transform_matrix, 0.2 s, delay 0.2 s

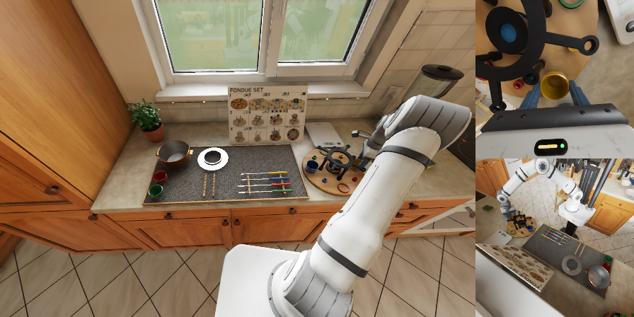R 600 -345 54, 0 0 -100, 94 -34 1, 57. Base. Camera 1 161 687, 66 9 -75, 13 -99 0
matrix: 0.341 0.940 0.005 0.600 0.940 -0.341 -0.002 -0.345 -0.001 0.005 -1.000 0.054; gripper: 0.057
base: 0.000 0.000 0.000

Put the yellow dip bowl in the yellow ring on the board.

matrix: 0.341 0.940 0.004 0.600 0.940 -0.341 -0.003 -0.345 -0.002 0.005 -1.000 0.054; gripper: 0.069
